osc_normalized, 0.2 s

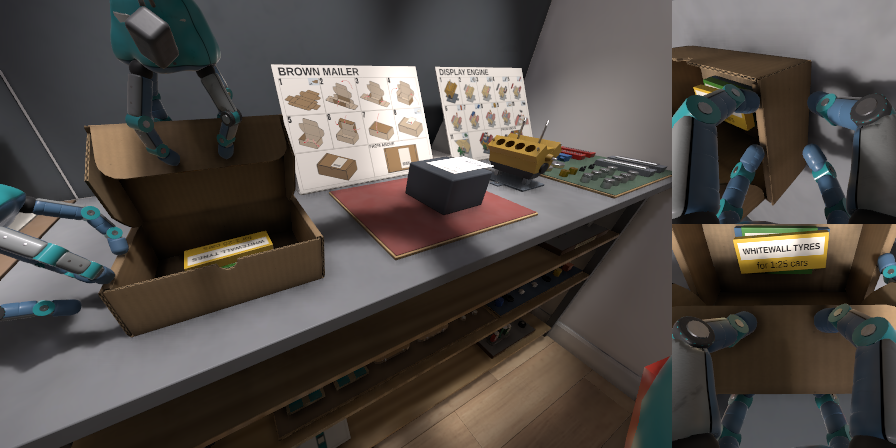R 481 -92 182, 22 -4 -97, 82 55 16, 58, tips 0 -36 123, 38 0 124, 0 36 123, -36 0 123. L 453 45 68, -14 -59 -79, -55 71 -43, 51, tips 0 32 123, 33 0 123, 0 -33 123, -32 0 123. Base. Head -35 31. Camera 149 -52 247, 69 -49 -52, -58 -81 0

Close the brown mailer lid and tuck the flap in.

[-0.035, 0.009, -0.030, -0.012, -0.042, 0.001, 0.16, 0.000, 0.000, 0.000, -0.009, 0.000, 0.001, 0.000, -0.007, -0.005, 0.007, 0.000, -0.005, 0.000, 0.000, 0.000, 0.000, 0.000, 0.000, 0.19, 0.000, 0.000, 0.000, -0.006, 0.000, 0.002, 0.000, 0.000, 0.000, 0.000, 0.000, 0.000, 0.000, 0.000, 0.000, 0.000, 0.000]
